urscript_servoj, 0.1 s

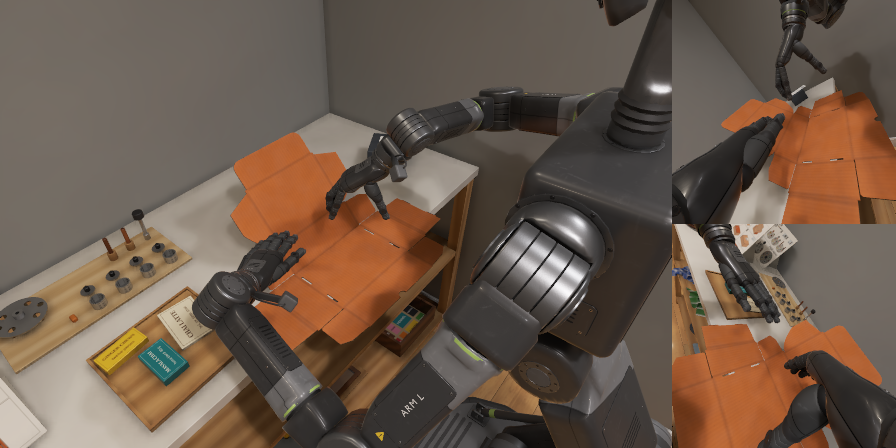R joints 69 25 -76 113 46 -78 50, 426 15 1013, -1 -2 -100, 83 55 -2, 96, tips 15 -13 123, 21 106 124, 4 106 125, -13 107 122, -28 104 102. L joints 16 35 -2 96 86 -76 -52, 451 233 955, 11 -36 -92, -45 81 -38, 29, tips 56 -104 74, 27 -143 97, 5 -153 102, -17 -145 98, -39 -120 89. Torso joints 380. Base. Camera -68 613 1639, 53 -56 -64, -75 -66 -5
servoj([1.2053, 0.4423, -1.3299, 1.9727, 0.8039, -1.3674, 0.8770]) # right
rq_move(0) # right
set_thumb([0.015, -0.013, 0.123]) # right
set_index([0.021, 0.106, 0.124]) # right
set_middle([0.004, 0.106, 0.125]) # right
set_ring([-0.013, 0.107, 0.122]) # right
set_little([-0.028, 0.104, 0.102]) # right
servoj([0.2831, 0.6129, -0.0397, 1.6760, 1.5058, -1.3293, -0.9056]) # left
rq_move(177) # left
set_thumb([0.056, -0.104, 0.074]) # left
set_index([0.027, -0.143, 0.097]) # left
set_middle([0.005, -0.153, 0.102]) # left
set_ring([-0.017, -0.145, 0.098]) # left
set_little([-0.039, -0.120, 0.089]) # left
set_torso([0.380])
set_base([0.000, 0.000, 0.0000])

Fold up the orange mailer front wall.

servoj([1.1913, 0.5037, -1.3392, 1.9401, 0.8591, -1.2195, 0.6671]) # right
set_thumb([0.015, -0.012, 0.123]) # right
set_middle([0.005, 0.106, 0.126]) # right
servoj([0.1028, 0.5978, -0.0022, 1.8250, 1.4948, -1.2604, -0.9336]) # left
rq_move(176) # left
set_little([-0.040, -0.123, 0.085]) # left
set_base([0.000, 0.000, 0.0002])
